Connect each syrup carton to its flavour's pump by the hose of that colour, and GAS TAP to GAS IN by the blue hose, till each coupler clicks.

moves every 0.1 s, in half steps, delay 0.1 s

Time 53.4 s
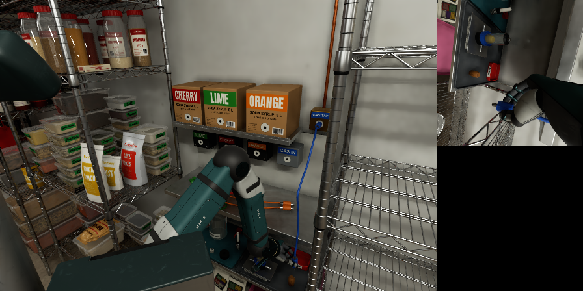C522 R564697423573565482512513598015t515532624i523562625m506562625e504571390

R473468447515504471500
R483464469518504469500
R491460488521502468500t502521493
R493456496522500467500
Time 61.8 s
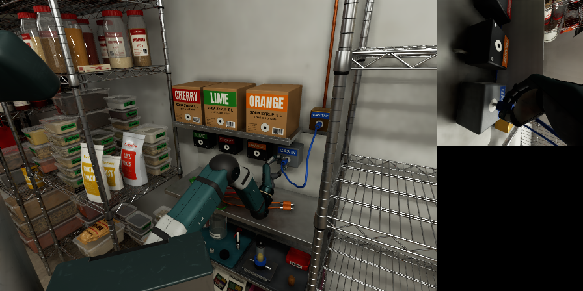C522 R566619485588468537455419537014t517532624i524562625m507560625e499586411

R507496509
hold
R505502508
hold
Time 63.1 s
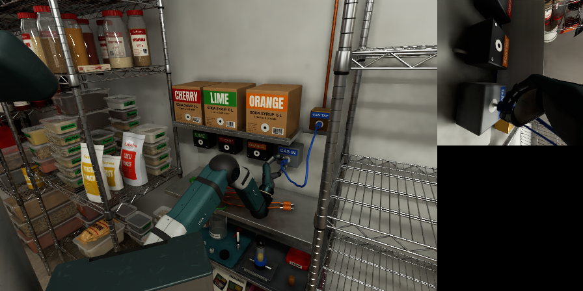C522 R566619486588468537455419537014t515532624i524562625m507561625e499587411

Rt503524491
hold
hold
R506504506
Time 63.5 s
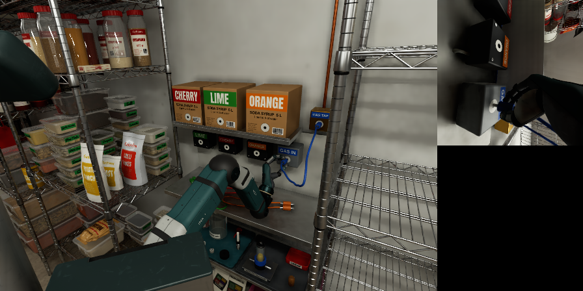C522 R566619486587468537455419537014t514532624i524562625m507561625e499587411

R503504502
R501502498
R499500495
R497498494
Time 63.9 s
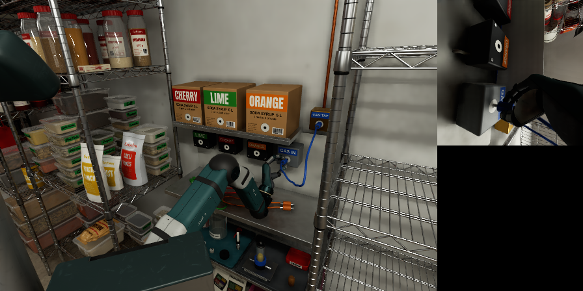C522 R566619486588469537455419537014t514532624i524562625m507561625e499586411

R499492495
R499488497
hold
R498496496
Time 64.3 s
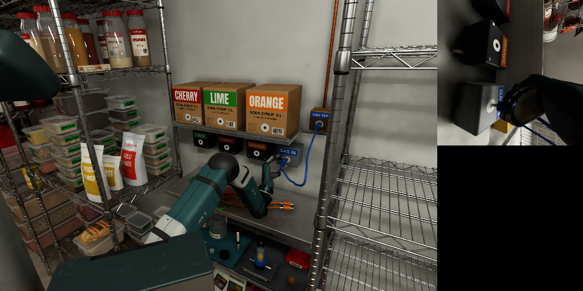C522 R565618485588469537455419537014t515532624i524562625m507561625e498584410

R500500500
R502500504
R505500508
R505500508
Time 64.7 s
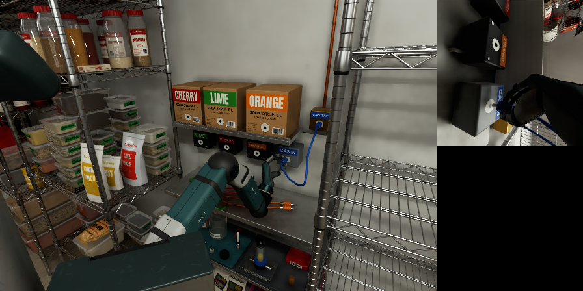C522 R565618485588469537456419537014t515532624i524562625m507561625e499584410

R505500508500500500500
R500500500
hold
hold
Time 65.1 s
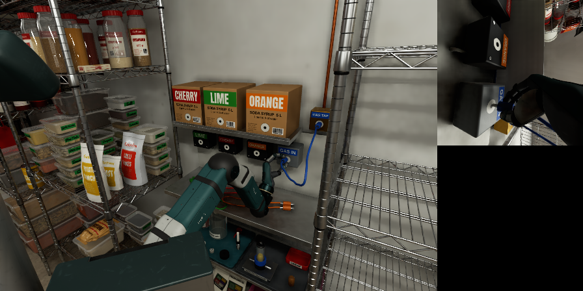C522 R566618485588469537455419537014t514532624i524562625m507561625e499585410

hold
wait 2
R502502501
R502504501499500502500
R500504504
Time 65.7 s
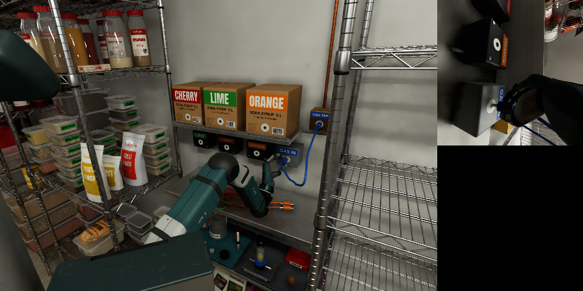C522 R566618485588469537455419537014t514532624i524562625m507561625e499585410

R497500505
R498494503
R499492502500500500500
R502492501t505523492m499488495
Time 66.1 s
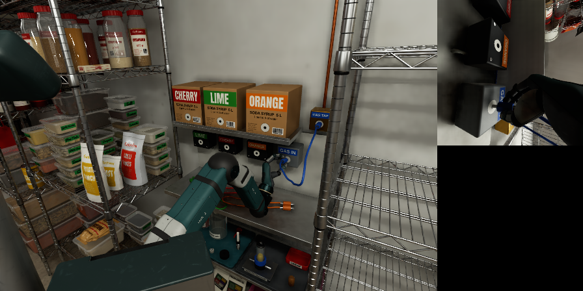C522 R566618486588470537456419538014t514532624i524561625m507562625e498585410

R503494499
R505496499
R506500497502500501500
R505504499
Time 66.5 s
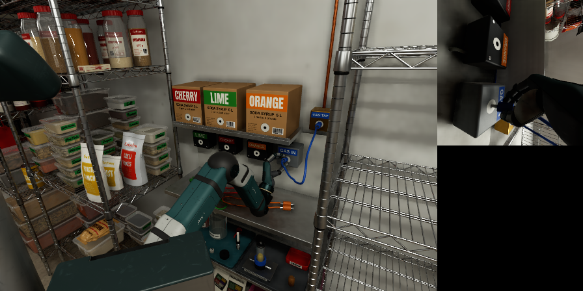C522 R566617486588470537456419538014t513532624i524561625m507562625e498584410

R503506499t506524491
R499506502
R497504505
R499500506
